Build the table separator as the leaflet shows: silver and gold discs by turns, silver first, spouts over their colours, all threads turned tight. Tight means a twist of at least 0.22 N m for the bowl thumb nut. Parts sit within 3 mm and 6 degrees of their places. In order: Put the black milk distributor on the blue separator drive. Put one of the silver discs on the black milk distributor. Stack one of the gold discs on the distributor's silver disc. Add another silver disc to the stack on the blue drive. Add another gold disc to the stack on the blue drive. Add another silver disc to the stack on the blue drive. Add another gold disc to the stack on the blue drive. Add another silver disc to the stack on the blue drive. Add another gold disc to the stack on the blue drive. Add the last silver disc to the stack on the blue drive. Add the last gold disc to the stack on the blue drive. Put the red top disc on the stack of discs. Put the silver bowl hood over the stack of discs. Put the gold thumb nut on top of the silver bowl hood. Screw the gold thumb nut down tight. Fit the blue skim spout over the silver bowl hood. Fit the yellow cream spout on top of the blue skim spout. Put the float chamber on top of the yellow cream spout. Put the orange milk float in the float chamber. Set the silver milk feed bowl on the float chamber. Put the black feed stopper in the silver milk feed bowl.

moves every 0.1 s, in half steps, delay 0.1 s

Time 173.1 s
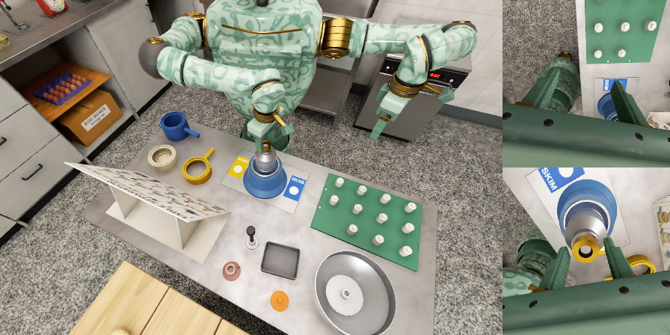C556 R505637368500600500446500416048e437576392 L585619365500600500435500424073e636583414

R502500502500392500500
R500500500500394498500
R500500500500394498500
R500500502498392500500
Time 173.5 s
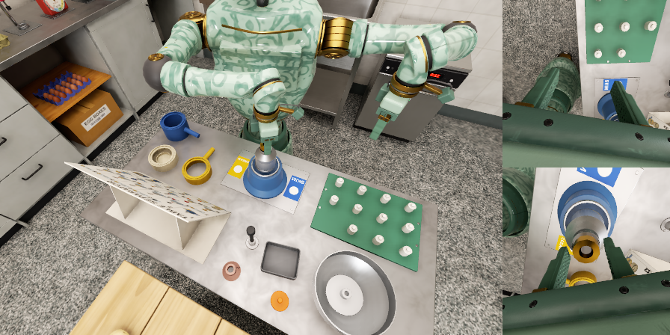C556 R505637368500600500524500403048e436585390 L585619365500600500435500424073e636583414

R500500502498392500500
R500498502500392500500e506546499
R500498500500394498500
R500500500500394498500
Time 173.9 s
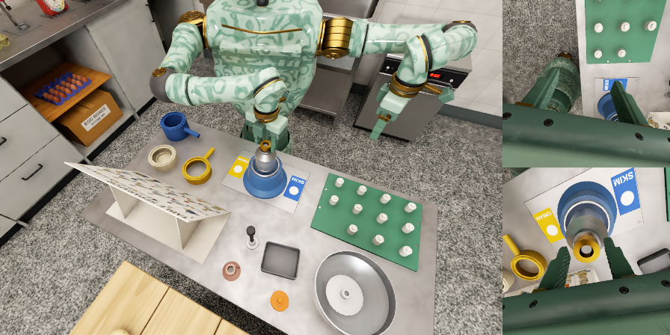C556 R505637368500600500581500442048e437594390 L585619365500600500435500424073e636583414

R500500502498394500500
R500500502498392500500
R500500502498392500500e508526501
R500500500500394498500e504512500
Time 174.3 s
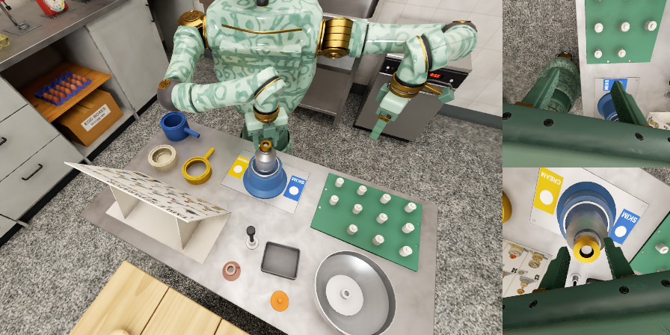C556 R505637368500600500596500529048e439603390 L585619365500600500435500424073e636583414

R500500500500394498500e502504500
R500498502500394500500e500500500
R500498502498394500500e500498500
R500500500500394498500e500500500
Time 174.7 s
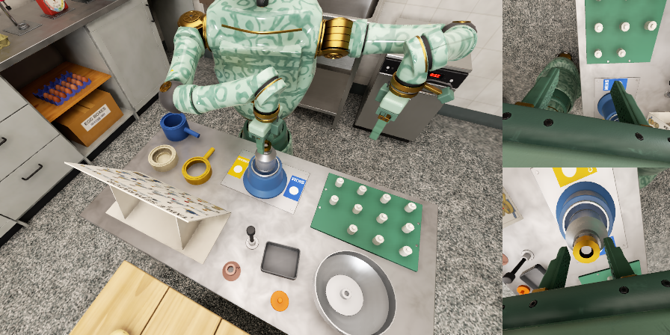C556 R505637368500600500545500589048e439604390 L585619365500600500435500424073e636583413

R500500502500396498500
R500500502500410500500
R500498500500432500500
R500498500500462500500
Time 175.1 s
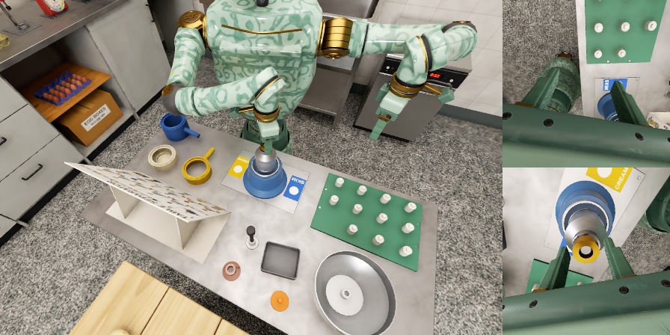C556 R505637368500600500481500598048e440607390 L585619365500600500435500424073e636583413

hold
R500500502
hold
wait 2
R500498500500500500460
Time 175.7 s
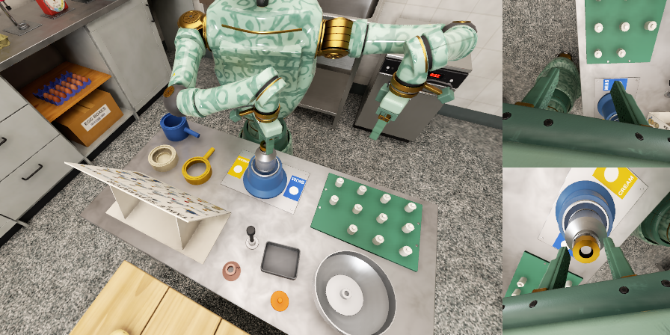C556 R505637368500600500465500594048e441608391 L585619365500600500435500424073e636583413

R500498500500500500460
R500500500500500500460
R500500500500500500490
R500500500500514500490
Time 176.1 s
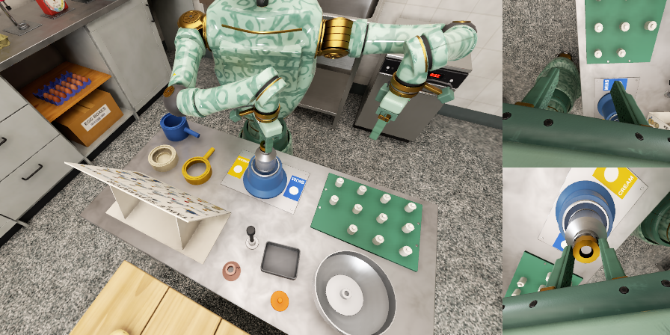C556 R505637368500600500465500594035e441608390 L585619366500600500435500424073e636583413

R500500500500540500490
R500500500500568500500
R500500500500590500500
R500500500500604502500
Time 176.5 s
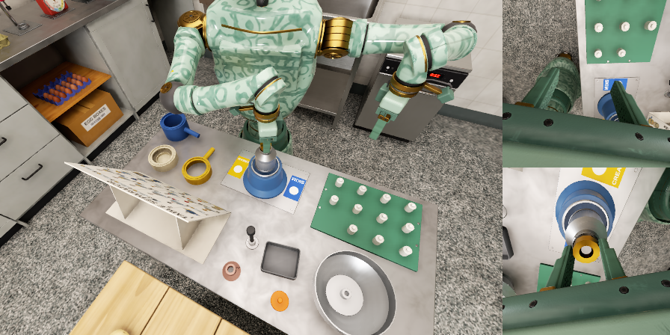C556 R505637368500600500502500600035e440605390 L585619366500600500435500424073e636583413

R500500500500606502500
R500500500500606502500
R500500500502608502500
R500500500502606502500e496462501
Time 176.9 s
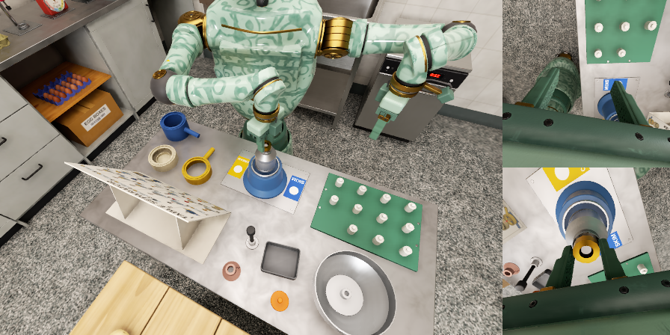C556 R505637368500600500566500575035e437596390 L585619366500600500435500424073e636583413

R500500500500608502500
R500500500500608502500
R500500500500608502500
R500500500500606502500
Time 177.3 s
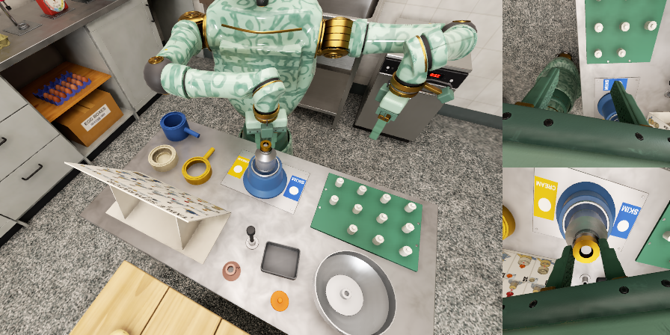C556 R505637368500600500600500504035e436587390 L585619366500600500435500424073e636583414

R500500500502608502500
R500500500502608502500
R500500500502608502500
R498500500502606502500
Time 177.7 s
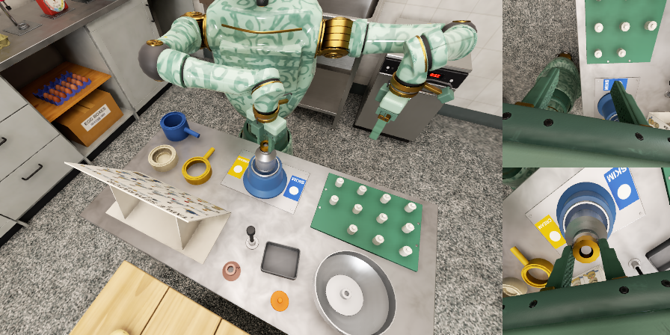C556 R505637368501600500564499423035e436577392 L585619366500600500435500424073e636583414

R498500500502606502500
R498500500501606504500
R498500500504608502500
R498500502502608502500
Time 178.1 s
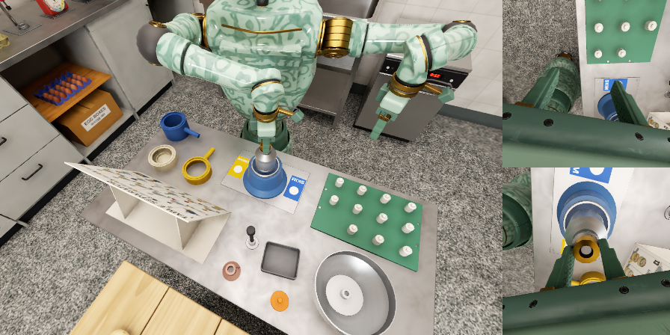C556 R505637368500600499489499401035e439568394 L585619366500600500435500424073e636583414

R498500502502608502500e528454518
R498500502502606502500
R498500500502606502500e520470515
R498500500502608502500e509490505
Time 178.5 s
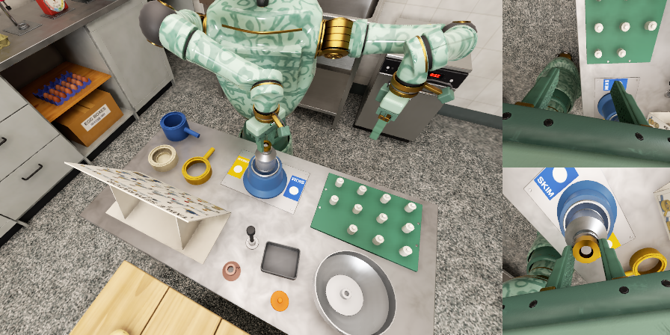C556 R505637368500600500420500440035e443558398 L585619366500600500435500424073e636583413

R498500500502608502500e502500500
R498500500500606502500e498504498
R498500500500606502500e504498500
R498500500500596502500e502496502
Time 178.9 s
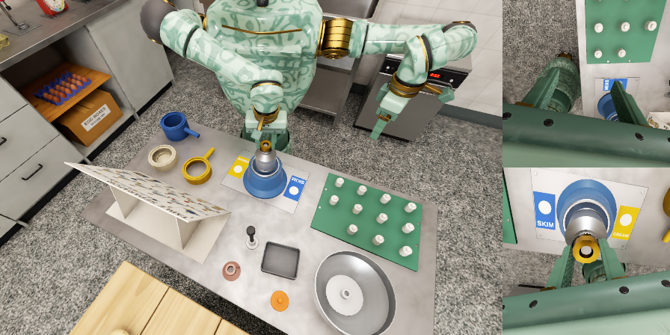C556 R505637368500600500400500507035e444557398 L585619366500600500435500424073e636583413

R498500500500580502500e502502498
R498500500502554502500
hold
R498500500500504502500
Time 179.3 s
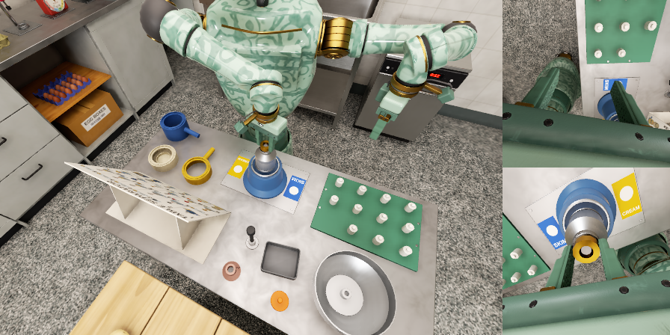C556 R505637368501600500423500563035e444557399 L585619366500600500435500424073e636583413

hold
hold
R500500500500472502513
R500500502500442502500
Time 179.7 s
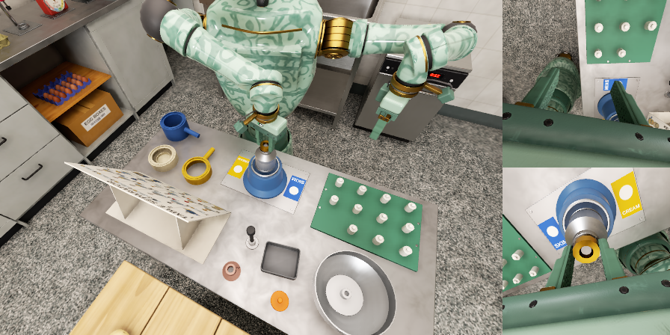C556 R505637368501600500423501564035e444556399 L585619366500600500435500424073e636583413

R500500502500416500500
R500500502500400500500
R500500500500394500500
R500498500500392498500
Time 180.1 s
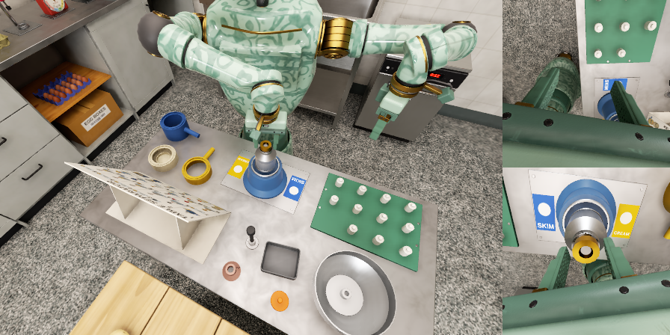C556 R505637368500600500400500501048e441563396 L585619365500600500435500424073e636583413

R500498502500394498500
R500500502498394500500
R500500502498394500500
R500500502500392498500
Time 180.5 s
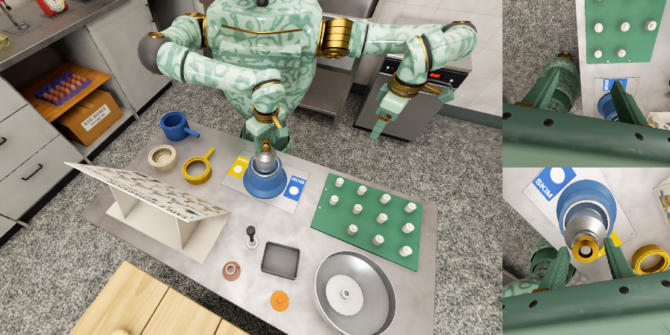C556 R505637368500600500430500428048e437573393 L585619365500600500435500424073e636583413

R500500500500394498500
R500500500498396500500
R500500502498394500500
R500500502500392500500
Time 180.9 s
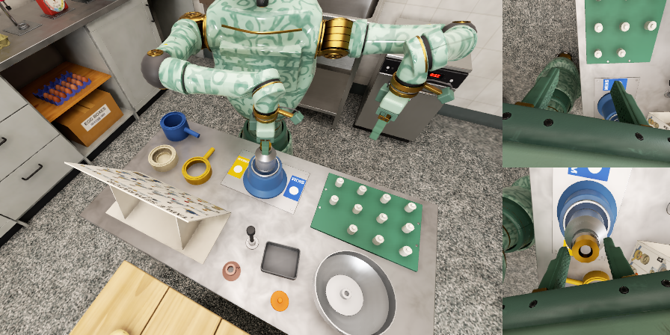C556 R505637368500600500504500400048e436582391 L585619365500600500435500424073e636583413

R502500502500394500500
R502500500498394498500
R500500502498394498500e506548497
R500500502500394500500
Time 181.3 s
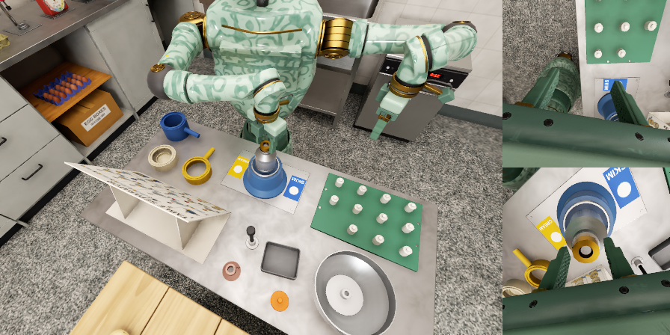C556 R505637368500600500575500434048e436591390 L585619365500600500435500424073e636583413

R500500500500392500500
R500498500498394500500e512542501
R500500502498392500500
R500500502500392498500e508528503
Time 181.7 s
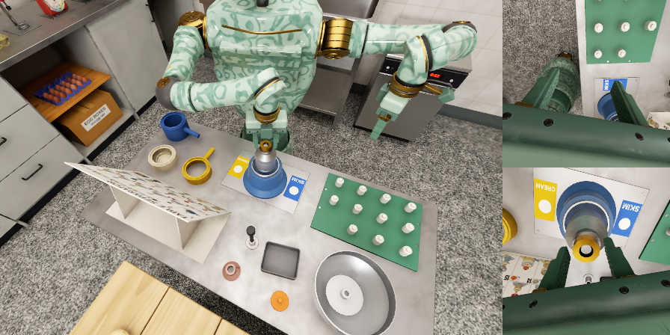C556 R505637368500600500600500509048e438601390 L585619365500600500435500424073e636583413

R500500500500394498500e502508500
R500500500498394500500e500498500
R500498502498394500500e500500500
R500498502500394500500e500502500
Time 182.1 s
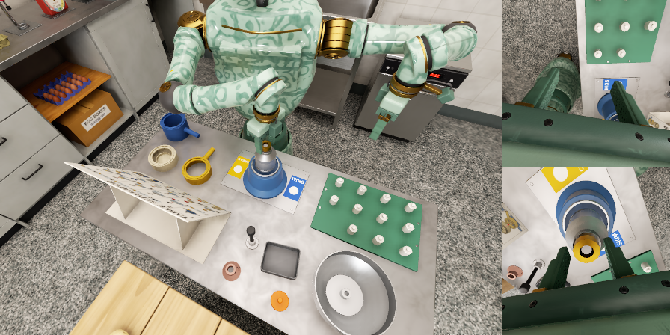C556 R505637368500600500562500579048e439604390 L585619365500600500435500424073e636583413

R500500502500394498500e502506500
R500500500500396498500e502506502
R500498500500412500500
R500498502500430500500
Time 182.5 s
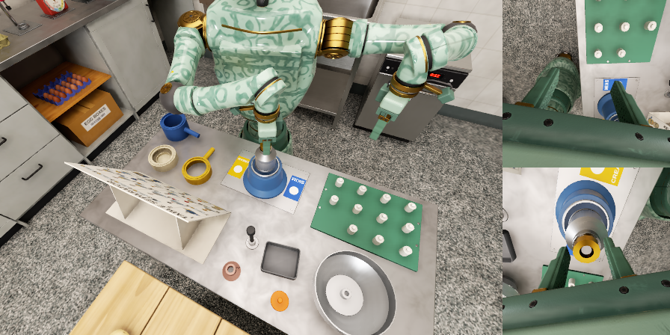C556 R505637368500600500489500599048e440605390 L585619365500600500435500424073e636583413

R500500502500462500500
R500500500500488500500
hold
hold
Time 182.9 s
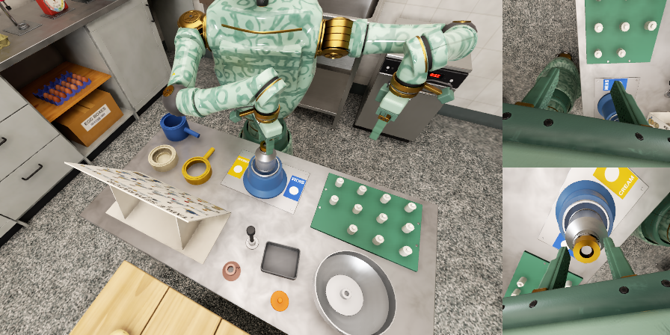C556 R505637368500600500465500594048e441608391 L585619365500600500435500424073e636583414

R500500502500500500460
R500500502500500500460
R498500502500500500463
hold
R498500500498506500500
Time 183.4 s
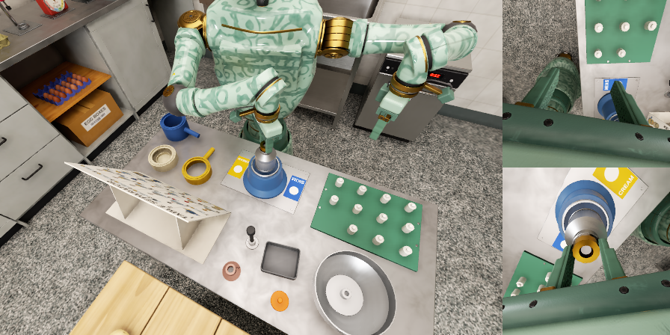C556 R505637368500600500465500594035e441608391 L585619365500600500435500424073e636583414

R498500500500528500500
R498500502500554500500
R498500502500580502500
R498500502500598502500
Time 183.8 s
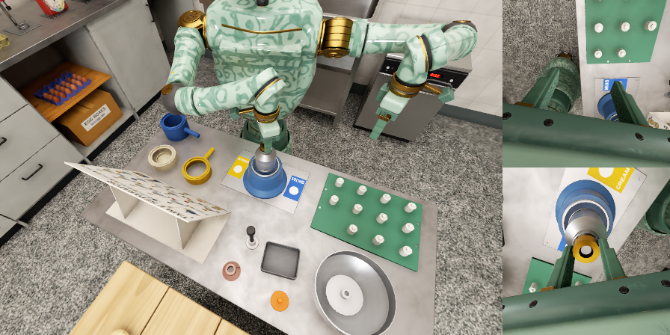C556 R505637368500600500485500599035e440606390 L585619366500600500435500424073e636583414

R498500502500608502500e488462497
R498500502502608502500
R498500502502608502500
R498500502502610502500
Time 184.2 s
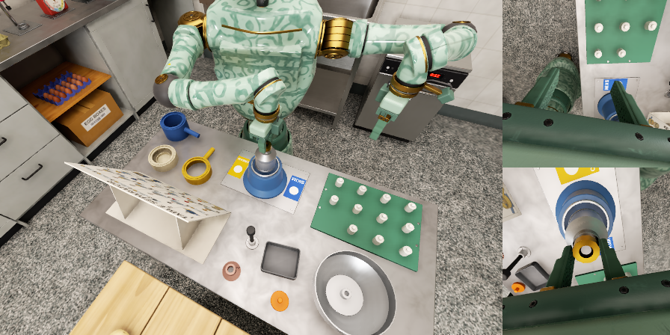C556 R505637368500600500557500582035e437598390 L585619365500600500435500424073e636583413

R498500502502610502500
R498500502502608502500
R498500502502608502500
R498500502502608502500
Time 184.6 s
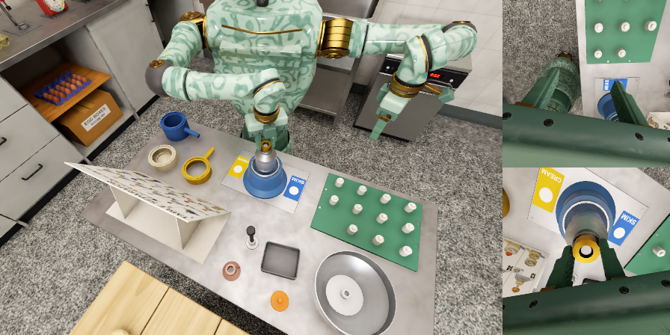C556 R505637368500600500597500524035e436588390 L585619365500600500435500424073e636583413

R498500502502608502500
R498500502502608502500
R498500502502608502500
R498500502501608504500
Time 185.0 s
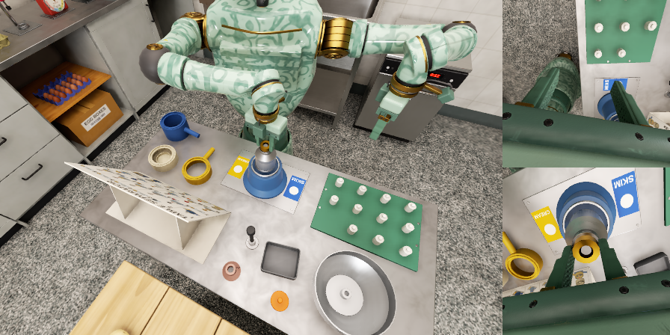C556 R505637368501600500584499446035e436578391 L585619366500600500435500424073e636583413

R498500502501608504500
R500500502502606502500
R500500502502606502500
R498500502502608502500
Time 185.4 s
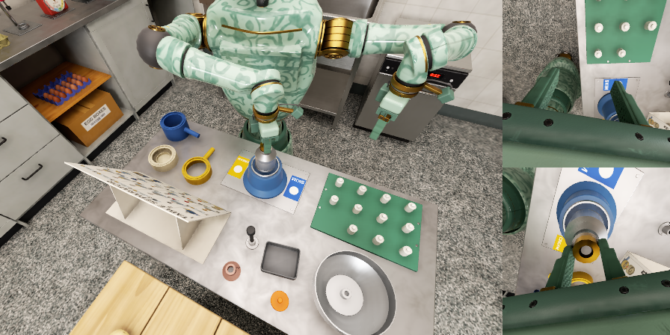C556 R505638368501600499509499400035e438569394 L585619366500600500435500424073e636583413

R498500502502608502500
R498500502502606502500
R498500500502606500500
R498500500502606500500e517478510
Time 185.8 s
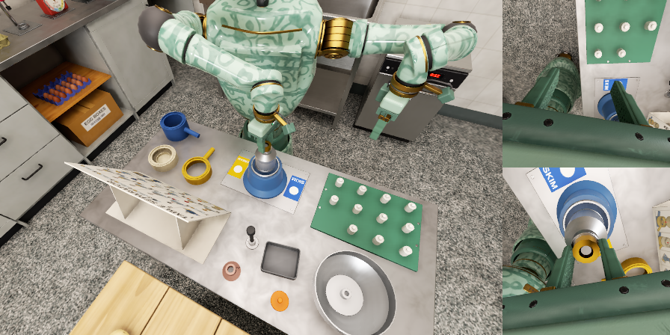C556 R505638368500600499433499425035e443560397 L585619366500600500435500424073e636583413

R498500500502606502500e506498501
R498500500502606502500e500504498
R498500500500606502500e500500500
R498500500500604502500e502496502
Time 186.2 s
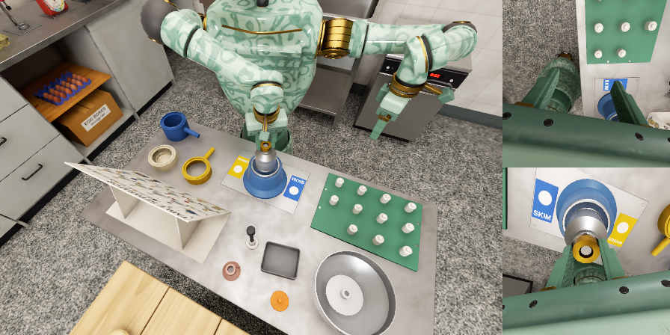C556 R505638368500600500400500496035e444557399 L585619365500600500435500424073e636583413

R498500500500590502500e500500500
R498500500500570502500e500500500
R498500500500538502500
hold
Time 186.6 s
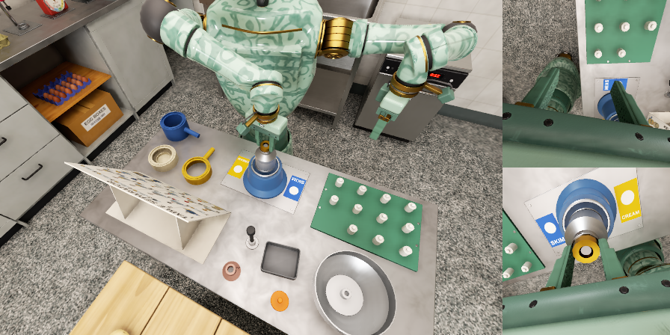C556 R505638368501600500417501555035e444557399 L585619366500600500435500424073e636583413

hold
R498500500500472502513
R498500500500442500500
R498500502500418500500
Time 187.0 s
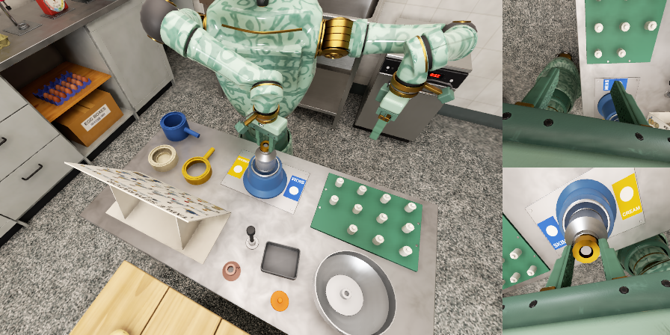C556 R505638368500600499418501558035e444557398 L585619366500600500435500424073e636583413

R500498502500400500500
R500498502500394500500
R500500500500392500500
R500500500500392500500
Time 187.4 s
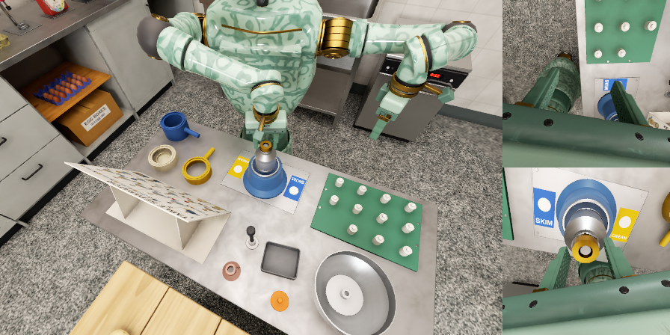C556 R505638368500600500400500492048e439566395 L585619365500600500435500424073e636583413

R500500500498392498500
R500500502498394498500
R500500502500394500500
R500500502500392500500
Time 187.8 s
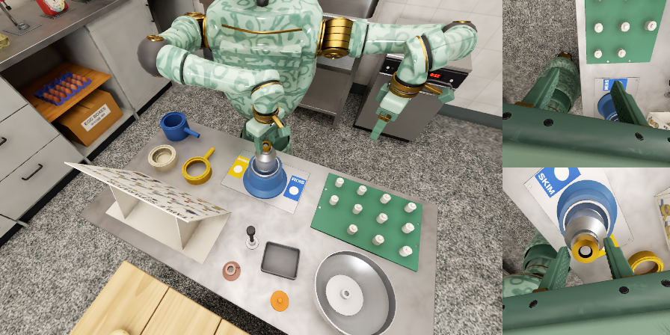C556 R505638368501600500430500428048e436576392 L585619365500600500435500424073e636583414

R502500500498394500500
R500500500498394500500
R500500502500394500500
R500500502500394498500
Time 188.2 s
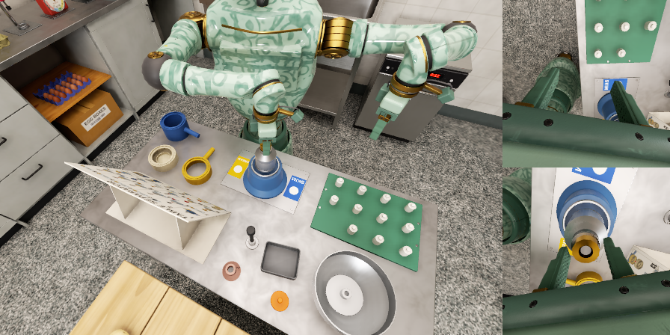C556 R505638368500600500514500401048e436585390 L585619365500600500435500424073e636583414

R500500502500392498500
R500500500498394500500e508546497
R502498500498394500500
R502500502500394500500
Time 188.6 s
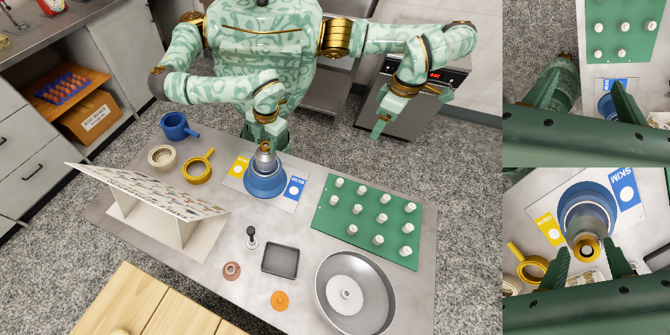C556 R505638368500600500582500442048e436594390 L585619365500600500435500424073e636583413

R500500502500392500500
R498500502498394498500e514544502
R500500502498394498500e508532503
R500500500500394500500e506512501
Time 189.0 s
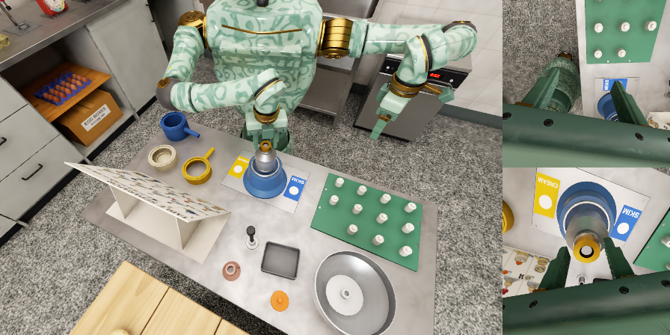C556 R505638368500600500598500520048e439603390 L585619365500600500435500424073e636583413

R500498500500394500500e502502500
R500500502500394498500e498498500
R500500502498392498500e500502500
R500498500498392500500e502508500
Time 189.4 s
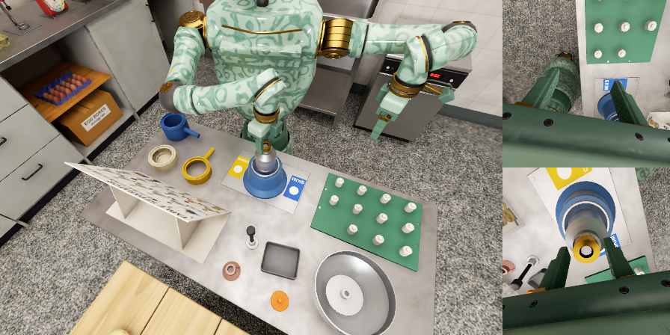C556 R505638368500600500554500584048e439605390 L585619365500600500435500424073e636583413

R500498500500396500500
R500500500500412500500
R500500502500432498500
R500498502500462500500
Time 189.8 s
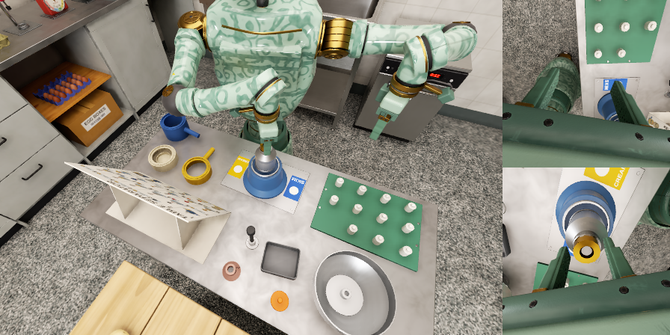C556 R505638368500600500488500599048e441608390 L585619365500600500435500424073e636583413

hold
hold
hold
R500500502500500500460
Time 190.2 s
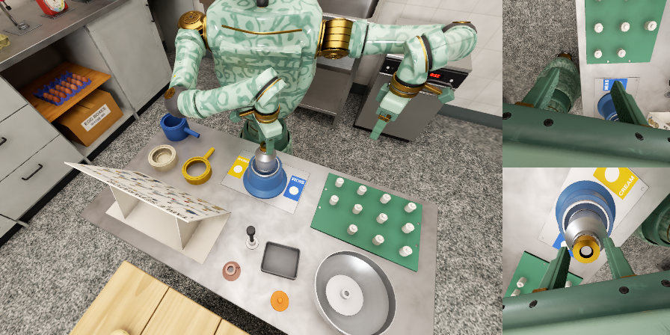C556 R505638368500600500465500594048e441609391 L585619365500600500435500424073e636583413

R500500502500500500460
R500500500500500500463
hold
R500500500500506500500
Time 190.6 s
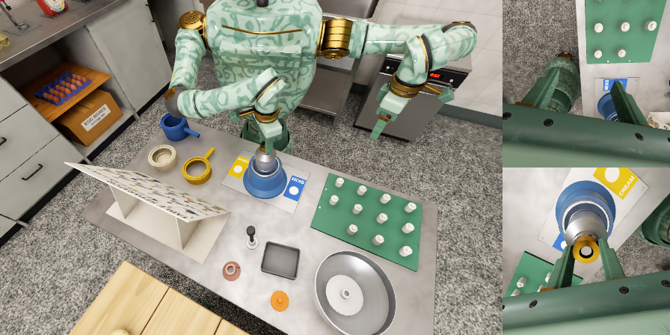C556 R505638368500600500465500594034e441609391 L585619366500600500435500424073e636583413

R500500500500528500500
R500500502500554500500
R500500502500580500500
R500500502500598500500e488468497
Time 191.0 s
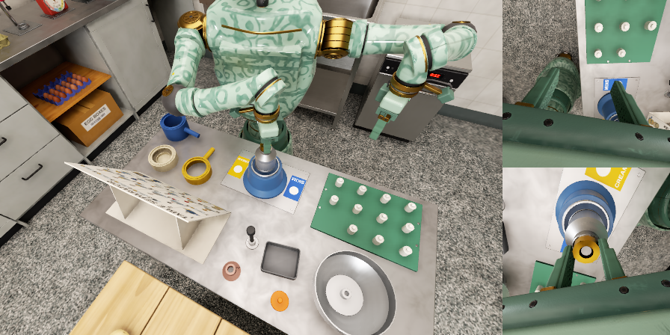C556 R505638368500600500493500600034e440607390 L585619366500600500435500424073e636583413

R498500500502606502500
R498500500502608502500
R498500500500608502500
R498500500500608502500
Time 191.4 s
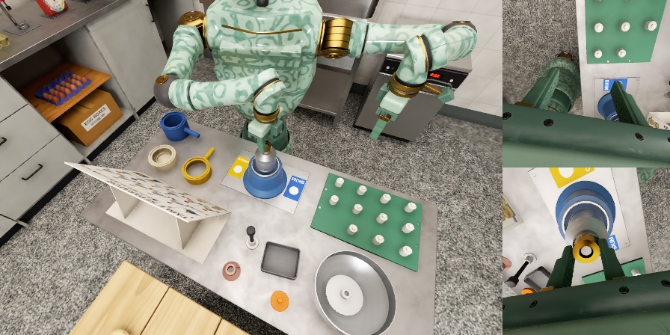C556 R505638368500600500558500581034e438599390 L585619366500600500435500424073e636583413

R498500502502608502500e494462501
R498500502502608502500
R498500502502608502500
R498500502502608502500
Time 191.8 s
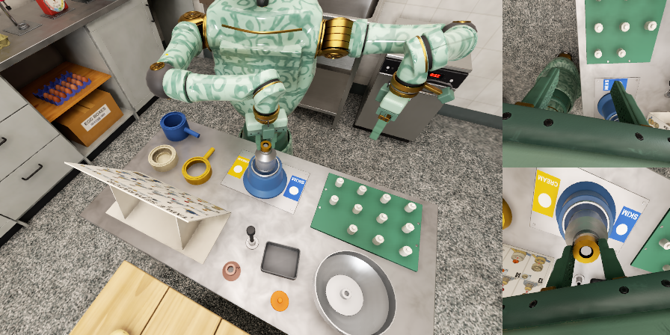C556 R505638368500600500599500513034e436590390 L585619365500600500435500424073e636583413

R498500502502606502500
R498500502502608502500
R498500502502608502500
R498500502501606504500
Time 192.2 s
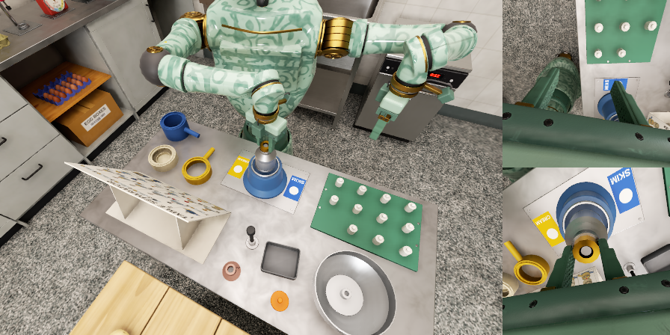C556 R505638368501600500570499429034e436581391 L585619366500600500435500424073e636583413

R498500502501608504500
R498500502501608504500
R498500502504608502500
R498500502504608502500
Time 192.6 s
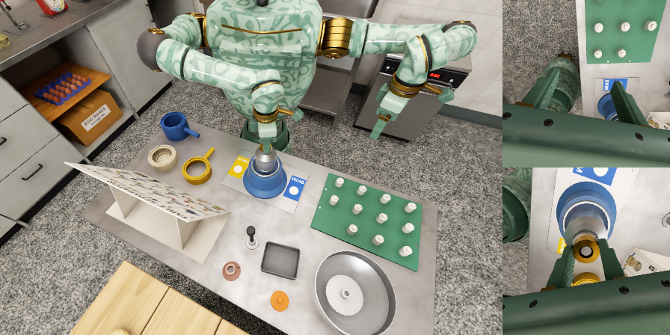C556 R505638368501600499497499400034e437571393 L585619366500600500435500424073e636583413

R498500502504608502500
R498500502504604502500
R498500500502588502500
R498500500502570502500
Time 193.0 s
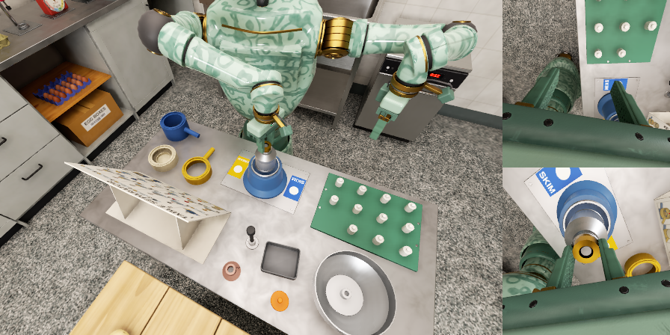C556 R505638368500600499433500426034e441562396 L585619366500600500435500424073e636583413

R498500500502538500500
R498500500500514500500
hold
hold
